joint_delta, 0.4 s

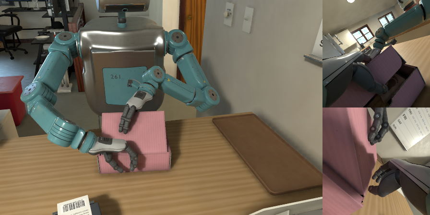R joints 75 19 -59 59 107 -61 -69, 617 -23 51, 9 35 -93, 3 94 35, 21, tips 15 28 124, 21 65 126, 4 65 125. L joints 53 24 -56 132 12 -79 55, 480 -8 114, 30 -32 -90, -85 33 -40, 72, tips 15 -9 125, 22 -96 126, 4 -95 125. Torso joints 216. Base. Camera 1239 -19 593, -87 15 -47, 16 99 1

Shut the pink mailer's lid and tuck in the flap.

R500500500499500500500499t500500500i500501500m500500500 L518496497490542476501469t501483498i499522500m500511500
